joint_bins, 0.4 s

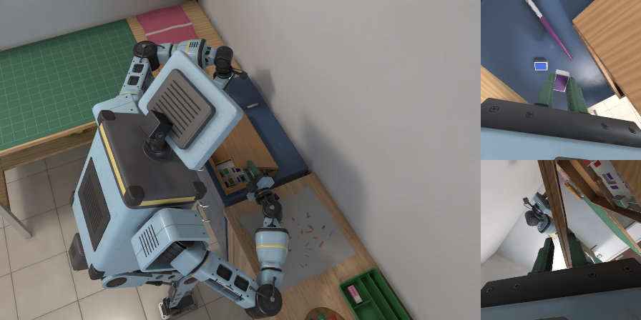R joints 75 47 -64 117 -37 28 -136, 427 -13 152, 1 100 0, -57 1 -82, 25. L joints 122 65 -90 99 91 -92 -17, 510 395 116, 0 1 -100, -78 -62 -1, 21. Torso joints 373. Base. Camera 31 -759 1445, 25 50 -83, 91 -42 1

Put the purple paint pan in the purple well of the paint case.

128 128 128 128 128 128 128 58 125 153 131 149 127 128 74 0 128 128 128 128
